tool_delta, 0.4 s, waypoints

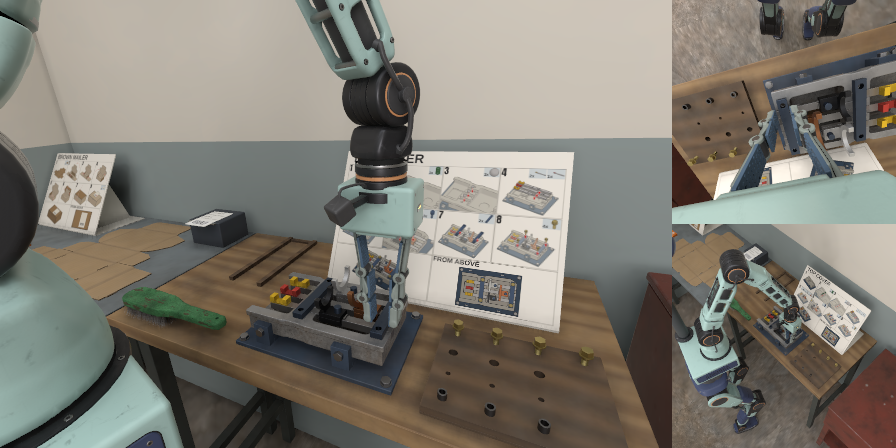R 48 279 412, -1 100 -1, -90 0 43, 24. Base. Camera 360, -2 34 94, 100 6 0

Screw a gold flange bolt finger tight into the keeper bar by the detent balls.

R455448487501500436500 B500500500
